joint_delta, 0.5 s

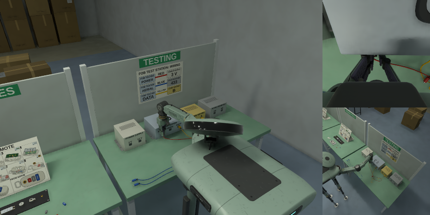R joints 45 106 -97 60 108 -91 13, 856 -162 865, 1 1 -100, 1 -100 -1, 12. Torso joints 574. Base. Camera -446 599 1966, 75 -43 -50, -51 -86 -2

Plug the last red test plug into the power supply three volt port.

R502500501503500500501515 B500500500
